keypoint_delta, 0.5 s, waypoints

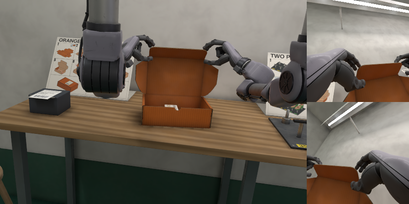R 216 112 1036, -77 28 58, -1 -91 42, 37, tips 15 21 124, 23 74 125, 5 73 125, -11 40 66, -27 37 59. L -6 111 1032, 74 27 61, 1 91 -41, 38, tips 15 -21 124, 23 -74 125, 5 -73 125, -11 -40 66, -27 -38 59. Base. Camera 371, 2 29 96, 100 -6 0

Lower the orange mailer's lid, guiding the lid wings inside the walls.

R525473529504549434494556482t500494500i500504500m500504500r500500500l500500500 L473473527500548434507557483t500506500i500496500m500495500r500500500l500500500 B500500500
